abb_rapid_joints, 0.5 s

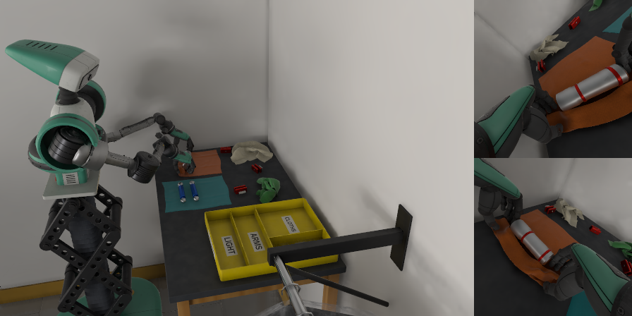R joints 57 -12 -92 66 23 -59 82, 410 267 19, -6 21 -98, 96 27 0, 31, tips 15 24 125, 21 70 125, 4 70 126, -13 71 122, -28 73 109. L joints -6 28 22 101 38 -66 -15, 429 447 20, 0 0 -100, -100 -1 0, 32, tips 15 -23 124, 21 -70 125, 4 -70 125, -12 -71 121, -28 -72 110. Torso joints 346. Base. Camera 329 -1633 1069, 16 87 -47, 98 -19 -3
T_ROB_R: MoveAbsJ [57.4,-12.2,-91.8,65.8,22.6,-59.2,81.6], vmax, fine, tool0;
T_ROB_R: g_MoveTo 31.2;
T_ROB_R: Set_thumb [14.9,23.8,124.8];
T_ROB_R: Set_index [20.6,70.4,125.4];
T_ROB_R: Set_middle [3.9,69.7,125.6];
T_ROB_R: Set_ring [-12.6,70.6,121.7];
T_ROB_R: Set_little [-27.6,72.7,109.2];
T_ROB_L: MoveAbsJ [-6.1,27.7,22.1,100.7,38.3,-65.9,-14.6], vmax, fine, tool0;
T_ROB_L: g_MoveTo 31.9;
T_ROB_L: Set_thumb [15.0,-23.2,124.3];
T_ROB_L: Set_index [21.0,-70.0,125.3];
T_ROB_L: Set_middle [4.2,-70.2,125.0];
T_ROB_L: Set_ring [-12.4,-70.7,121.5];
T_ROB_L: Set_little [-27.6,-72.4,109.7];
Set_torso [345.5];
Set_base [0.0,0.0,0.0];

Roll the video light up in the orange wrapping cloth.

T_ROB_R: g_MoveTo 8.9;
T_ROB_R: Set_thumb [15.2,35.8,124.8];
T_ROB_R: Set_index [20.6,59.1,125.7];
T_ROB_R: Set_middle [3.9,57.5,125.7];
T_ROB_R: Set_ring [-12.6,60.4,121.7];
T_ROB_R: Set_little [-27.7,62.6,109.2];
T_ROB_L: g_MoveTo 14.8;
T_ROB_L: Set_thumb [15.2,-32.0,124.3];
T_ROB_L: Set_index [21.0,-59.9,125.4];
T_ROB_L: Set_middle [4.3,-62.1,125.0];
T_ROB_L: Set_ring [-12.4,-60.5,121.5];
T_ROB_L: Set_little [-27.7,-62.0,108.7];
Set_base [0.1,0.0,0.0];
